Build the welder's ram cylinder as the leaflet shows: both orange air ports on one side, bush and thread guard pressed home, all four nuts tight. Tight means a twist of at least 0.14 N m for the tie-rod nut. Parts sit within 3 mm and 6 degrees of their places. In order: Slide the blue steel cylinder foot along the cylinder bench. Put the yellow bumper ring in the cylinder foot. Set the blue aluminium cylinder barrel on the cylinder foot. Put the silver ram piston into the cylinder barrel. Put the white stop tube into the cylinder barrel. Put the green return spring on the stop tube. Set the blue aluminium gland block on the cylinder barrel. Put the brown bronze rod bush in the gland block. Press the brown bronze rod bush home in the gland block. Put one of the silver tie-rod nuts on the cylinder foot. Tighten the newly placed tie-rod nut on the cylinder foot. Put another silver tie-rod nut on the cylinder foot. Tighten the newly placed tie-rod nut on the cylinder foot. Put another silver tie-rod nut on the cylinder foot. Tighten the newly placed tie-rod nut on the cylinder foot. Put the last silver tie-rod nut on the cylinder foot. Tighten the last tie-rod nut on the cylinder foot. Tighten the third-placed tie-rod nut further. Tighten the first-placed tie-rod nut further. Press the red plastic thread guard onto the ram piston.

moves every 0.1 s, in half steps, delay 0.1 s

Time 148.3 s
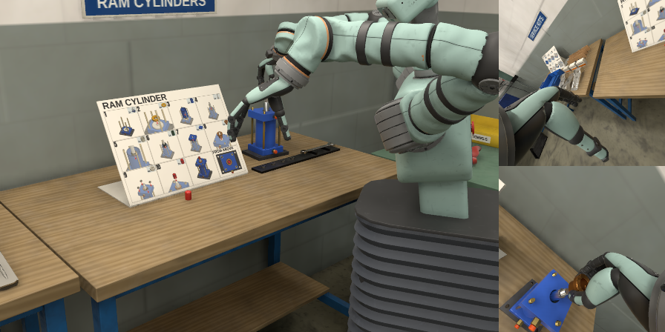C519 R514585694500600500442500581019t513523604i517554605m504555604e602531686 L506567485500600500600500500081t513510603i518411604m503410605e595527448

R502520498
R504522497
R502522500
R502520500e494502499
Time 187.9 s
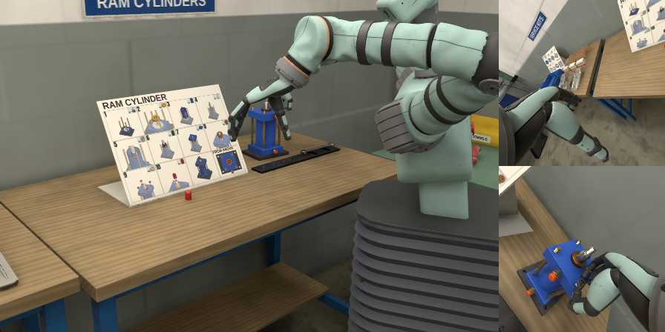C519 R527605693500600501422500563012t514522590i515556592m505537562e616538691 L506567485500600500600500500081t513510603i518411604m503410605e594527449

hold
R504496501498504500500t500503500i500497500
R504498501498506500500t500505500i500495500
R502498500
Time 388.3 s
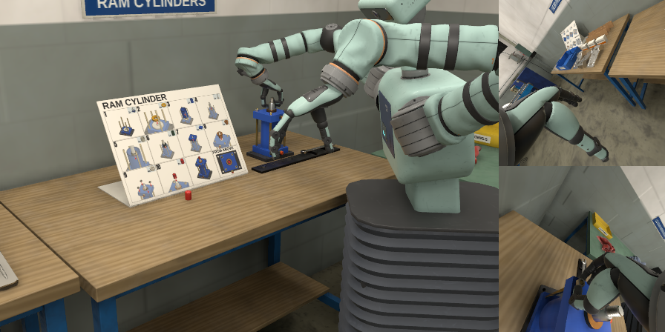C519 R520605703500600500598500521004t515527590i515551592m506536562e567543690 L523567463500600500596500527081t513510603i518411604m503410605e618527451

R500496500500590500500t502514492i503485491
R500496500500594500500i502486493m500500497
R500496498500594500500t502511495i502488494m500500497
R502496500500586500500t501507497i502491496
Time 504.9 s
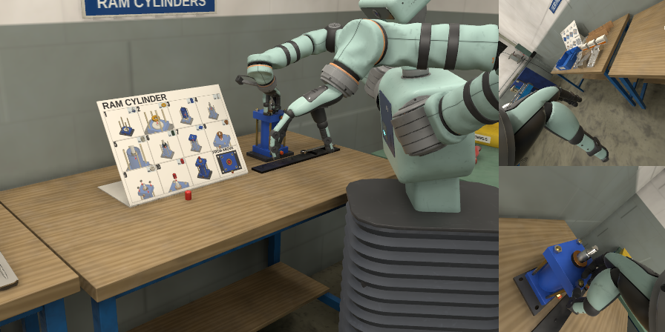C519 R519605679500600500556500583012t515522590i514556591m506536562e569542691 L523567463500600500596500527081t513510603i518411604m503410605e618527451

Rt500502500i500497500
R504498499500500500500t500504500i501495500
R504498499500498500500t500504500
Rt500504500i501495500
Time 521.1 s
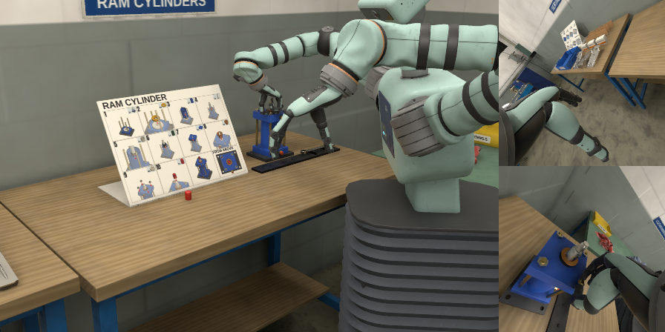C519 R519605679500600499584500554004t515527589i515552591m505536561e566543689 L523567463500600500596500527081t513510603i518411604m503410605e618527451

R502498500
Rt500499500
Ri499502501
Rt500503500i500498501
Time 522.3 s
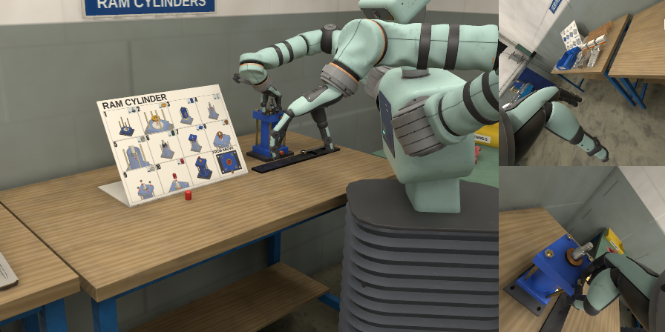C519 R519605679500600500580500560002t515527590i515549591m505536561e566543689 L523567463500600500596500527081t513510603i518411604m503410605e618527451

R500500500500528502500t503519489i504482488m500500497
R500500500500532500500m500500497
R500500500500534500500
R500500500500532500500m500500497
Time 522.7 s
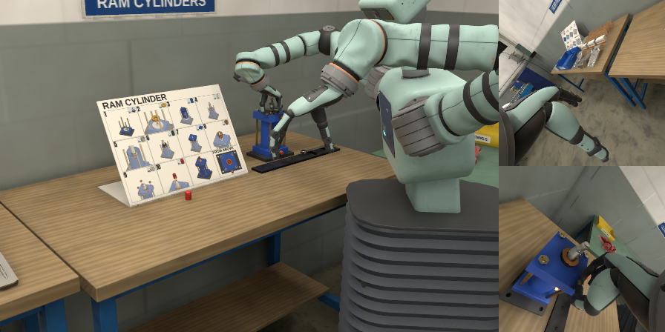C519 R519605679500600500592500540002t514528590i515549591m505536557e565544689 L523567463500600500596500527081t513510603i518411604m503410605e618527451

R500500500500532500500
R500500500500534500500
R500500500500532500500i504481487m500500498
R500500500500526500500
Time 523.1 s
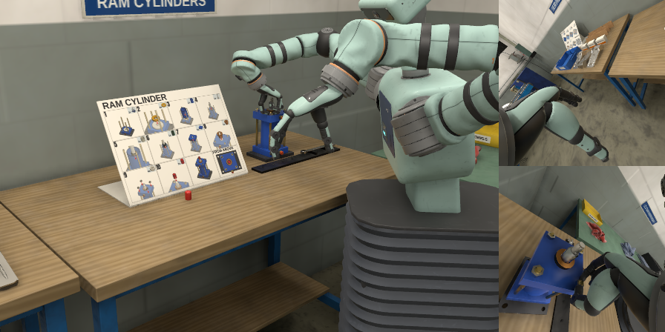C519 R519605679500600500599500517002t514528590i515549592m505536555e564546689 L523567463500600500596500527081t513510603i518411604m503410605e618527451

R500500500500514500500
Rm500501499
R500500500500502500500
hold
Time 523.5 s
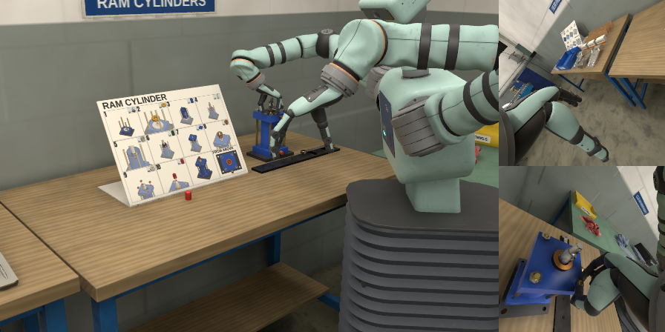C519 R519605679500600500599500511002t513528590i516549592m505537553e564546689 L523567463500600500596500527081t513510603i518411604m503410605e618527451

Rt503514492i503485491
R500498500t501505498i501494498
R500496500t500499500i500501500
Rt500498500
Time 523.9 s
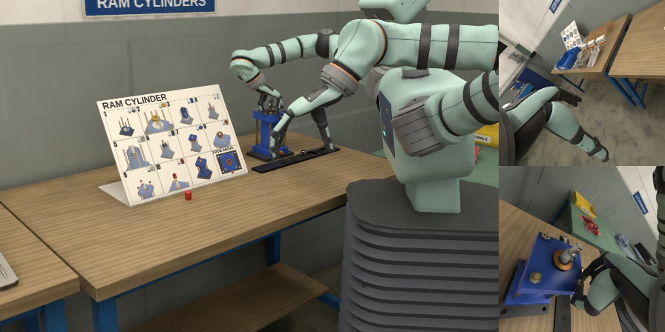C519 R518605679500600500599500510003t513528590i516550592m505537553e564546689 L523567463500600500596500527081t513510603i518411604m503410605e618527451

R502496500t500497500i500502499
Rt500497500i500502500
Rt500497500i500503500
hold
Ri499502500m500499504
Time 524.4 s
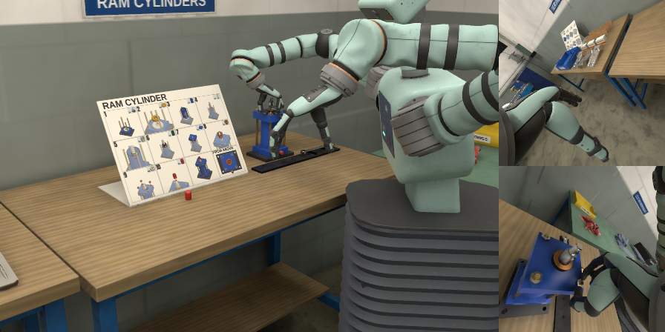C519 R518605679500600500599500510008t513524590i515553592m505537553e564546689 L523567463500600500596500527081t513510603i518411604m503410605e618527451

Rt501500501m500500505
R502498500m500500506
R502498500500498500500t501500500m500500505
R502500500m500500504
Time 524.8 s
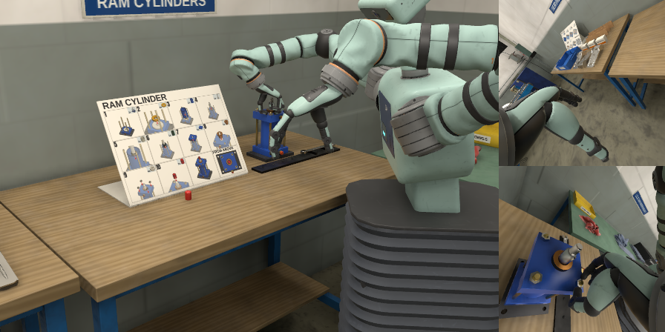C519 R518605679500600500599500511009t514524591i515554592m505537559e564546689 L523567463500600500596500527081t513510603i518411604m503410605e618527451

R502500500500498500500m500500503
hold
Ri500501500
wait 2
R502498500t500505500i500496500
hold
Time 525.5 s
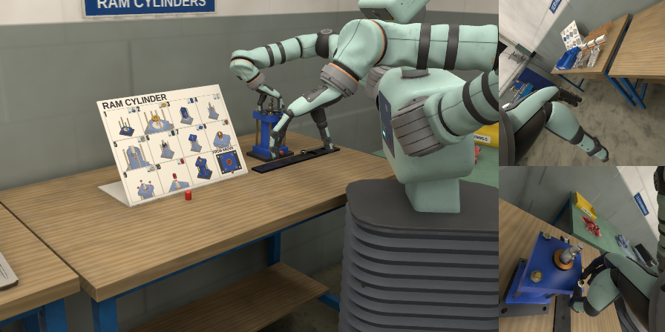C519 R518605679500600500599500512009t514524590i515555591m505537562e564546689 L523567463500600500596500527081t513510603i518411604m503410605e618527451

Ri500496500
R502498500500502502500t500500501i500496500
Rt500497500i500496500
R502498500500502500500t501501499i501497499
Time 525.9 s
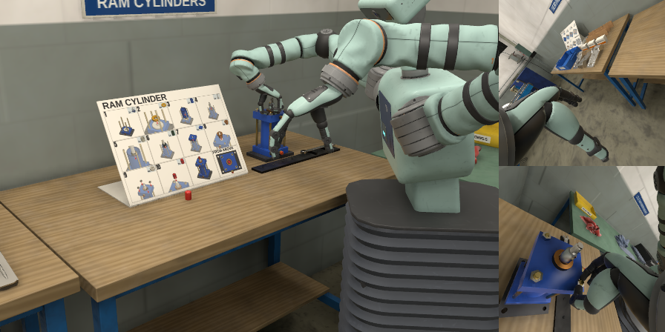C519 R518605679500600500599500511004t514527591i515551591m505537562e564546689 L523567463500600500596500527081t513510603i518411604m503410605e618527451

R502500500500512500500t501510494i502491494m500500498
R500500500500522500500t502517490i503485489m500500497
R500500500500528500500t502518490i503484489
R500498500500532500500t503518490i504482489m500500497
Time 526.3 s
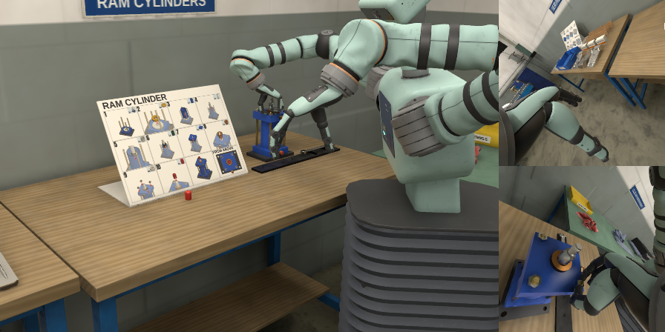C519 R519605679500600500600500499002t515528590i516550591m505537560e564548690 L523567463500600500596500527081t513510603i518411604m503410605e618527451

R500498502500532500500m500500497
R500500502500532500500i503482488
R500500500500534500500t503518489m500500497
R500500500500532502500
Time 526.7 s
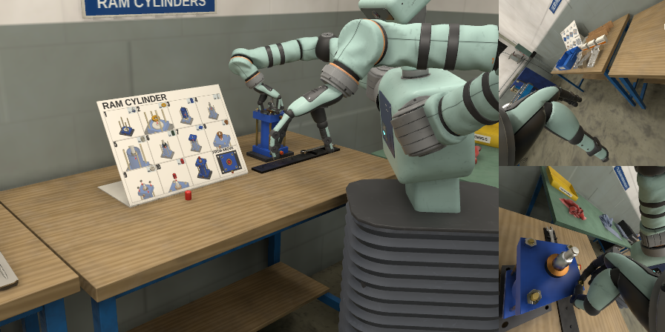C519 R518605679500600500597500475002t514528590i515550591m505537557e565550691 L523567463500600500596500527081t513510603i518411604m503410605e618527451

R500500500500530502500
R500500502500526500500m500500498
R502500502500516500500
hold
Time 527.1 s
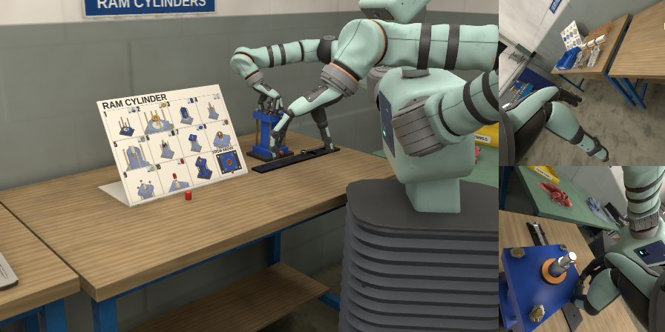C519 R518605679500600500590500456002t515528590i516550591m505537554e567552692 L523567463500600500596500527081t513510603i518411604m503410605e618527451

Rm500501499
hold
Rt502514492i502485491
R502498502t501505498i501495498
R502496502t500499500i500501500m500499501
R502496502t500498500
R502496500t500497500i499502500
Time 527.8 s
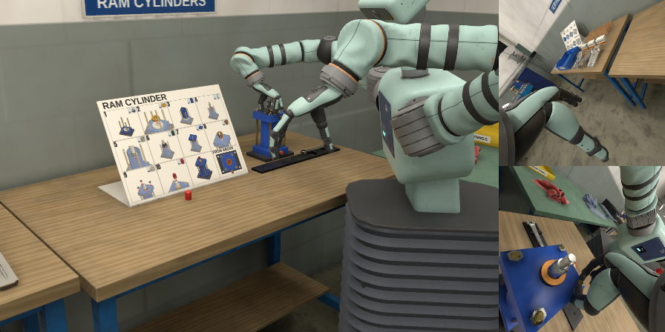C519 R518605679500600500589500455004t514527590i516551592m505537554e567552692 L523567463500600500596500527081t513510603i518411604m503410605e618527451

Rt500497500i500503500
Rt500497500i500503500
Rt500498500i500503500m500500501
Ri499502500m500500505
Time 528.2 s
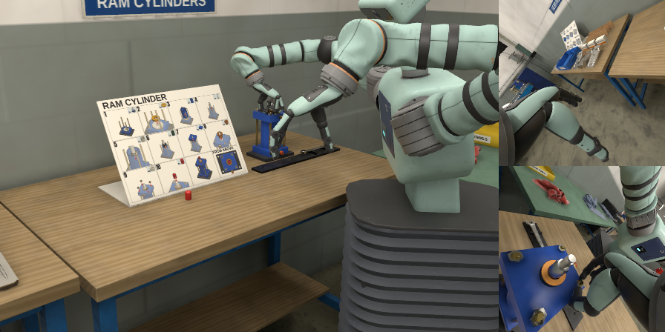C519 R518605679500600500589500455008t514524590i516554592m505537554e567552692 L523567463500600500596500527081t513510603i518411604m503410605e618527451

hold
Rm500500505
Rm500500504
R502498500m500500503
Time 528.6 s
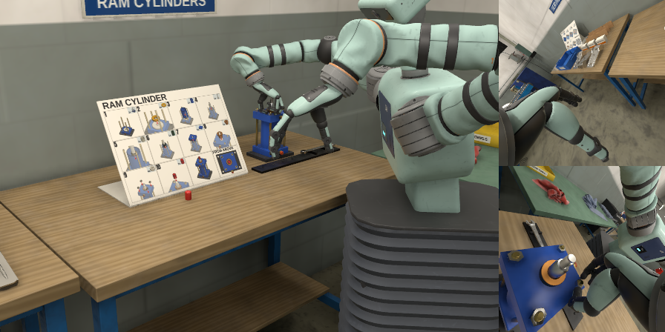C519 R518605679500600500589500455009t514524590i515555592m505536560e567552692 L523567463500600500596500527081t513510603i518411604m503410605e618527451

R502498500500494500500m500500502
R502498500500470500500
R502498500500444500500
R502498500500426500500
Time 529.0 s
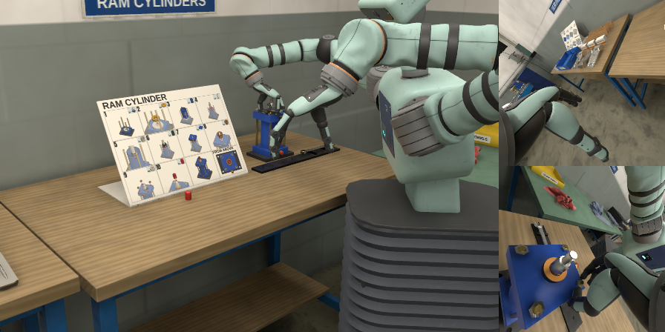C519 R518605679500600500597500476009t514524590i515555592m505536562e565550691 L523567463500600500596500527081t513510603i518411604m503410605e618527451

R504498499500416500500
R504498499500414500500i499500500
R504498499500416500500
R502496502500422500500
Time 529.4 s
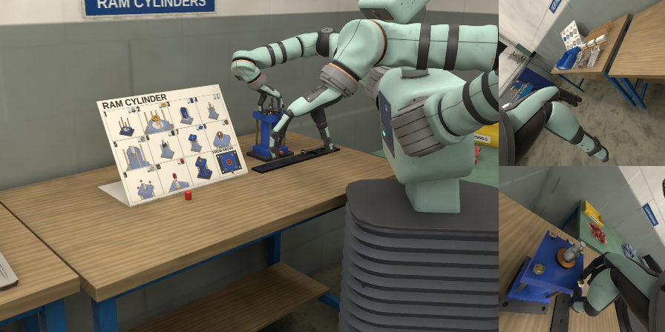C519 R519605679500600500592500540009t514524590i515555591m505536562e564544689 L523567463500600500596500527081t513510603i518411604m503410605e618527451

R502496502500432500500
R502498500500460500500
hold
hold
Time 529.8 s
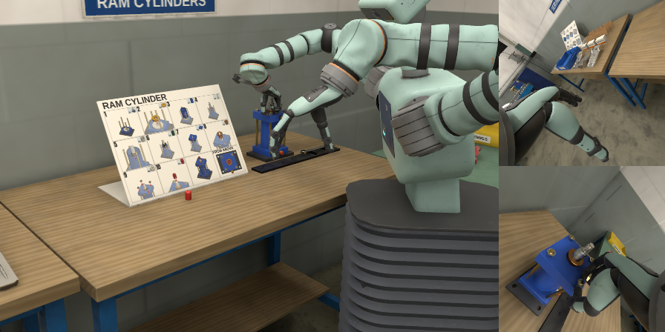C519 R519605679500600500574500567009t514524590i514555592m505536562e566542689 L523567463500600500596500527081t513510603i518411604m503410605e618527451

Rt500502500i500497500
Rt500505500i500495500
hold
R502498500500506500500i500497500
R502498500500532500500i500501500
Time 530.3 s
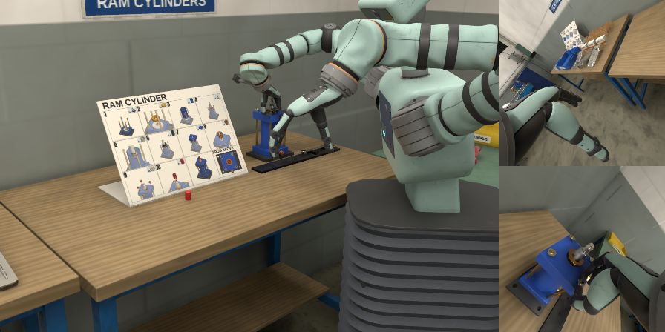C519 R519605679500600500575500566003t514528590i515551592m505536562e566542689 L523567463500600500596500527081t513510603i518411604m503410605e618527451

R502498500500560502500t501501499i501496498
R500498500500576502500t501508495i502489494m500500498
R502498500500584500500t502514491i503483489m500500497
R502498498500588500500t502513492i503484490e499534510
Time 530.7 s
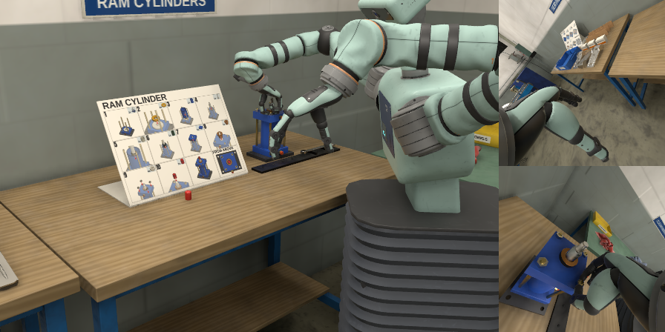C519 R518605679499600500597501525003t514528590i515551591m505536561e564546689 L523567463500600500596500527081t513510603i518411604m503410605e618527451

R500498498500588500500t503514492i503484491m500500497
R500498500500588500500t504513493i502486492m500500497
R500498502500586500500t504512494i501487493
R501498504498580500500t504510496i501490495m500500497
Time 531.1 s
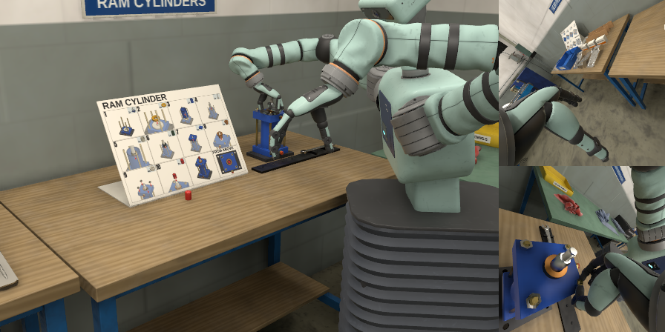C519 R518605678500600501591500459002t512528590i515549591m505537557e567553693 L523567463500600500596500527081t513510603i518411604m503410605e618527451

R501498504498570502500t504508496i501491495
R503498504500542502500t504507497i500492496m500500498
Rt505505498i502494497m500500498
Rt505505498i501495498m500501498
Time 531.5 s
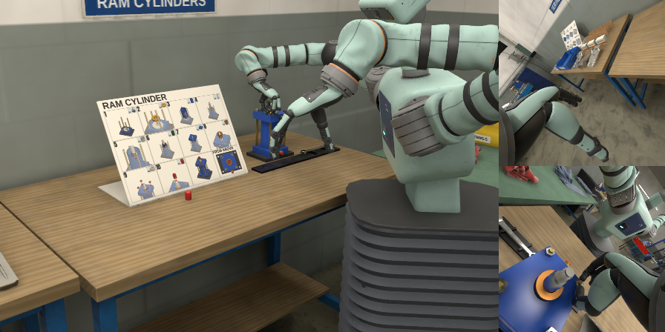C519 R518605678500600500567500426002t512528590i515549592m505537555e572556695 L523567463500600500596500527081t513510603i518411604m503410605e618527451

Rt505504498i501496498
Rt503503499i500497499
Rt500501499i500499499
R503500504500494500500t499500500i500501500m500499501
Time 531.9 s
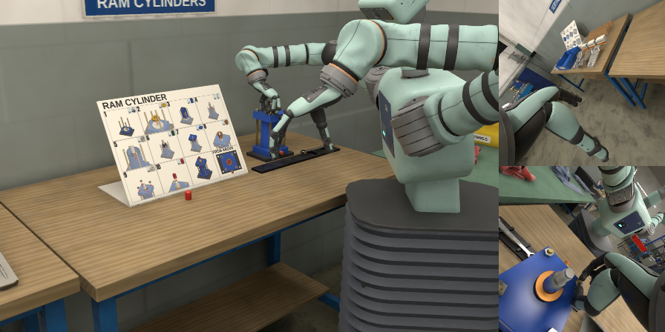C519 R518605678500600500567500426003t514527590i516549592m505538553e572556695 L523567463500600500596500527081t513510603i518411604m503410605e618527451

R502500502500472500500t499499500i500501500
R502500500500448502500t499498500i500502500
R502498498500436500500t500497500i500502500
R502496500500440500500t500495501i500506500m500500501
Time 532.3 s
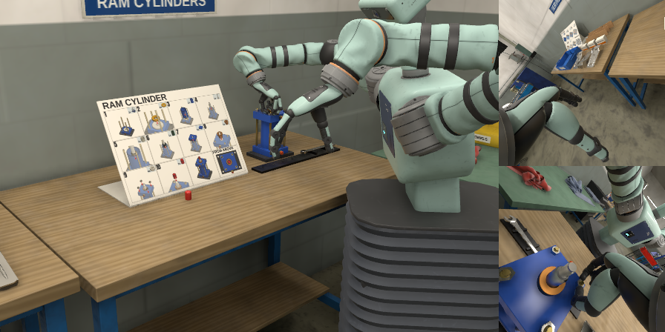C519 R518605679500600500584500446005t512526590i516551592m506537554e567554693 L523567463500600500596500527081t513510603i518411604m503410605e618527451

R502496500500464500500t501496501i499506500m500500505
Ri499504500
R504498499500498500500t502499500i499501500m500500505
Rt501500500m500500504
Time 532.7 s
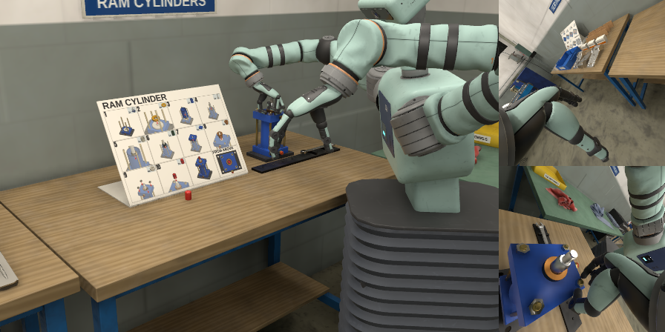C519 R518605679500600500594500466012t513522591i515557592m506536558e566552692 L523567463500600500596500527081t513510603i518411604m503410605e618527451

R502498500500496500500t501502500i500498500m500500504
R502498500500472500500t500503499i500497499m500500502
R504498499500446502500t501506498i501494498m500500499
R504498497502430502500t501509496i501491496m500500497
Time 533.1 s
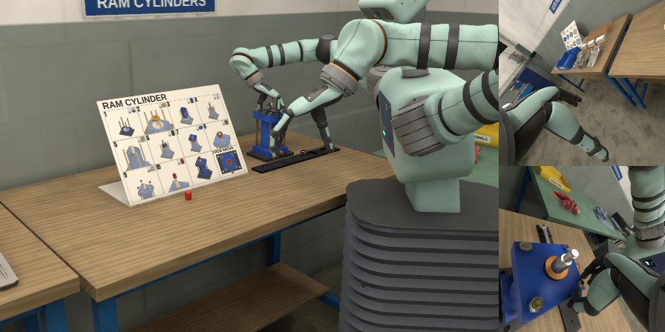C519 R518605679500600499598500481009t514524590i515555591m506536562e565550691 L523567463500600500596500527081t513510603i518411604m503410605e618527451

R502496500502424500500t500499501i500501501m500500501
R502496500500426500500
R504498499500436500500t499496502i499504502m500500502
R504498499500464500500
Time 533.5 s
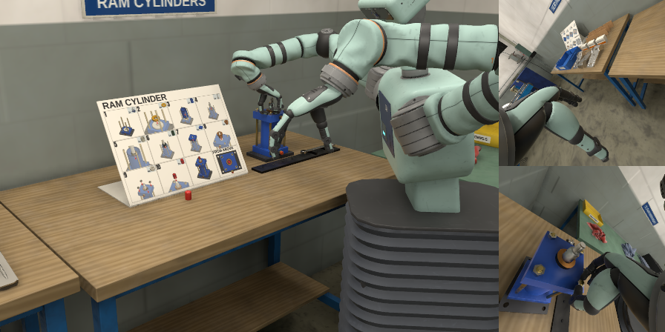C519 R518605679500600500593501536007t514525590i515554591m506536562e565545689 L523567463500600500596500527081t513510603i518411604m503410605e618527451

R502498500500488500500t500499500
hold
hold
R502498502500502500500t501505499i501495500
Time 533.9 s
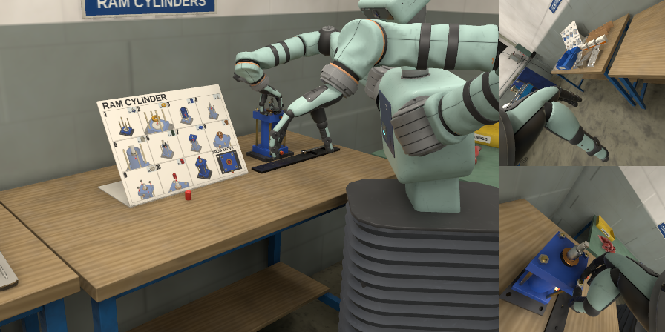C519 R519605679500600500589500546009t514524591i514555592m506536562e565544689 L523567463500600500596500527081t513510603i518411604m503410605e618527451

hold
R502498500500502500500t500505500
Rt500501500i500495500
R502498500500502500500t500500499i500497499
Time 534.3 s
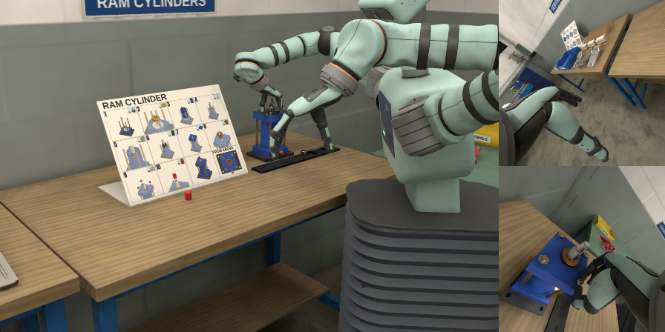C519 R519605679500600500589500545003t515528591i515550592m506536562e565544689 L523567463500600500596500527081t513510603i518411604m503410605e618527451

R502498500500504500500t501508495i502490494m500500498
R500500500500512500500t502516490i503484489m500500497
R500500500500522500500t503517490i504483488
R500500500500528502500t503519489i504481487m500500497
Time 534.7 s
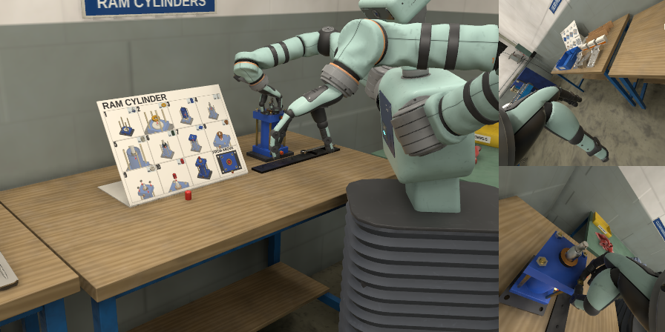C519 R519605679500600500593500536002t515528590i516550591m506536560e564545689 L523567463500600500596500527081t513510603i518411604m503410605e618527451

R500500500500530500500i503481487m500500497
R500500500500532500500
R500500500500534500500m500500497
R502500500500534500500
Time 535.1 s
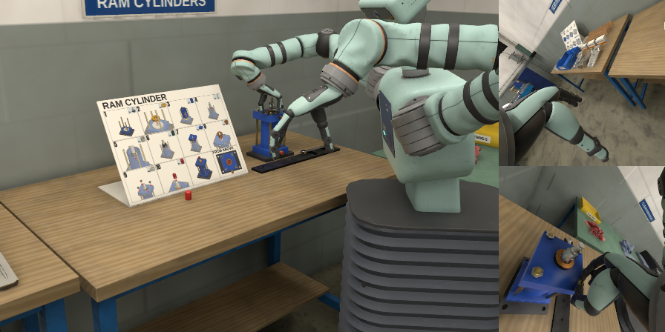C519 R519605679500600500599500513002t513528590i516550592m506536557e564547689 L523567463500600500596500527081t513510603i518411604m503410605e618527451

R502500500500534500500
R502500500500532500500m500500498
R502500500500526500500
R502500500500516500500
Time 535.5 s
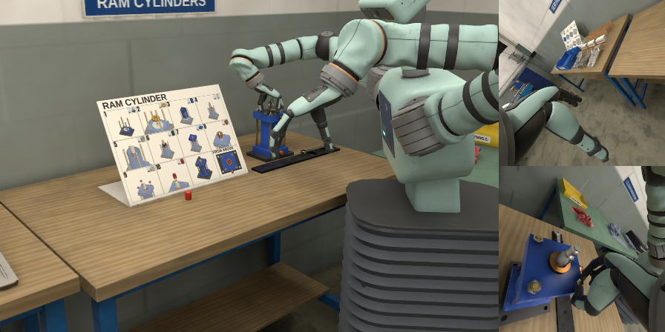C519 R518605679500600500600500491002t513528590i516550592m506536554e564549690 L523567463500600500596500527081t513510603i518411604m503410605e618527451

hold
Rm500501499
hold
Rt504515492i503484490
R502498500t501505498i500494497
Rt500499500i500501500m500499501
R502496500t500498500
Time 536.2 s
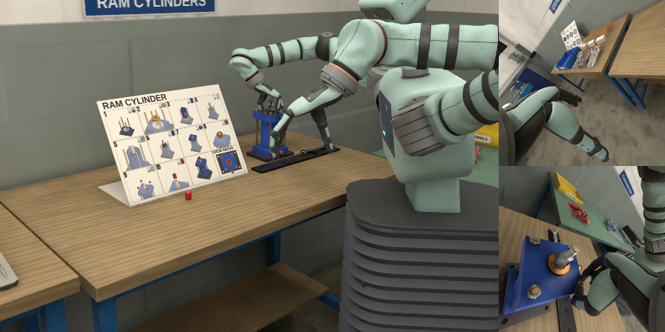C519 R518605679500600500599500488003t513528590i515550592m506537553e564549690 L523567463500600500596500527081t513510603i518411604m503410605e618527451

Rt500498500i500502500
Rt500497500i500503500
Rt500497500i500504500
Rm500500502
Rt501499500m500500505
